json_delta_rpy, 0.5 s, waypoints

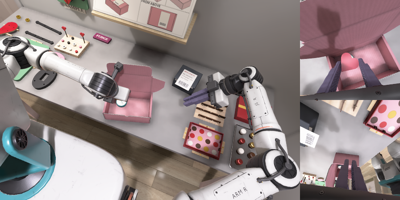R 506 -259 948, -17 61 -77, -96 -26 1, 9. L 443 30 910, 40 3 -92, 5 -100 -1, 51. Base. Camera 90 -191 1601, 48 11 -87, 34 -94 7

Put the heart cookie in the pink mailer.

{"right": {"position": {"x": 0.0, "y": -0.1, "z": 0.0}, "rotation": {"roll": 0.1, "pitch": 0.0, "yaw": 0.0}, "grip": 0.08}, "left": {"position": {"x": 22.0, "y": -77.4, "z": 1.3}, "rotation": {"roll": -0.4, "pitch": -0.2, "yaw": -2.0}, "grip": 0.37}}
